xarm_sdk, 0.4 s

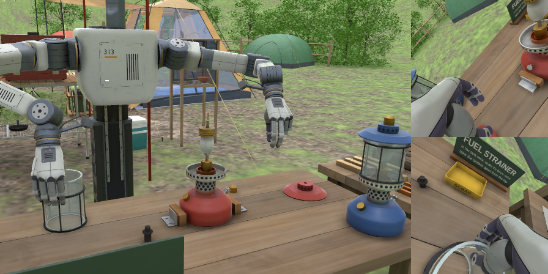R 532 -271 98, -16 8 -98, 97 -15 -17, 9, tips 15 35 124, 21 59 125, 4 58 126, -12 59 122, -28 60 109. L 542 380 193, 0 0 -100, -96 29 0, 46, tips 15 -16 124, 24 -77 125, 6 -77 126, -10 -40 66, -22 -39 60. Base. Camera 1548 -340 524, -87 42 -26, 43 90 2
right.set_servo_cartesian([532.0, -270.6, 98.5, -170.3, -2.9, 80.9])
right.set_gripper_position(80)
right.move_thumb(15.2, 34.9, 124.3)
right.move_index(20.6, 59.3, 125.3)
right.move_middle(4.4, 58.5, 125.6)
right.move_ring(-12.4, 58.8, 121.5)
right.move_little(-28.0, 60.4, 109.4)
left.set_servo_cartesian([542.3, 379.5, 193.0, 180.0, 0.1, -106.9])
left.set_gripper_position(405)
left.move_thumb(15.1, -16.3, 124.0)
left.move_index(23.7, -76.8, 125.1)
left.move_middle(5.9, -77.4, 125.5)
left.move_ring(-9.9, -40.0, 66.2)
left.move_little(-21.6, -39.2, 59.5)
base.move(0.0, 0.0, 0.0)

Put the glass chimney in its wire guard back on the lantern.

right.set_servo_cartesian([531.8, -270.9, 97.7, -170.2, -2.9, 81.4])
right.set_gripper_position(4)
right.move_thumb(15.3, 41.2, 124.4)
right.move_index(20.7, 51.4, 125.5)
right.move_middle(4.4, 53.8, 125.0)
right.move_ring(-12.4, 51.3, 121.7)
right.move_little(-27.6, 53.3, 109.4)
left.set_servo_cartesian([542.5, 379.4, 193.0, 180.0, 0.1, -106.9])
left.move_thumb(15.8, -15.6, 124.3)
left.move_index(23.7, -76.6, 125.1)
left.move_middle(6.0, -77.3, 125.6)
left.move_ring(-9.9, -40.0, 65.7)
left.move_little(-21.4, -39.3, 59.5)
base.move(0.0, -0.2, 0.0)
